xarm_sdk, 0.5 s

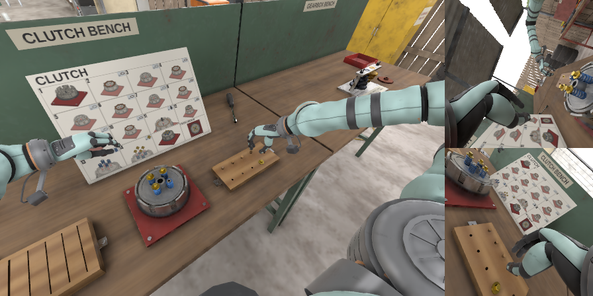R 438 -375 106, 9 4 -99, 89 45 10, 19, tips 13 24 104, 20 55 106, 5 55 105. L 538 20 195, 31 -65 -70, 11 75 -65, 5, tips 13 -27 105, 13 -52 106, 6 -37 62. Base. Head -29 41. Camera 116 -43 551, 60 -37 -71, -48 -87 5
right.set_servo_cartesian([437.8, -375.2, 106.2, 174.3, 0.0, 117.0])
right.set_gripper_position(196)
right.move_thumb(12.7, 23.7, 104.3)
right.move_index(20.4, 54.9, 105.5)
right.move_middle(5.4, 54.9, 105.4)
left.set_servo_cartesian([538.5, 20.4, 195.0, -136.9, 17.5, -172.6])
left.set_gripper_position(48)
left.move_thumb(12.8, -27.1, 104.5)
left.move_index(12.8, -51.9, 105.7)
left.move_middle(5.6, -36.5, 62.1)
base.move(0.0, 0.0, 0.0)
head.move(-29.2, 40.5)

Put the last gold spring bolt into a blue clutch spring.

right.set_servo_cartesian([434.6, -411.8, 56.5, 174.1, 0.2, 127.5])
right.set_gripper_position(200)
right.move_thumb(12.7, 23.8, 104.3)
right.move_index(20.1, 54.8, 105.5)
right.move_middle(5.5, 55.2, 105.5)
left.set_servo_cartesian([538.4, 20.3, 195.0, -136.8, 17.5, -172.6])
left.set_gripper_position(53)
left.move_thumb(12.8, -27.5, 104.6)
left.move_index(12.5, -52.4, 105.6)
left.move_middle(5.5, -36.5, 61.9)
base.move(0.2, -0.1, 0.0)
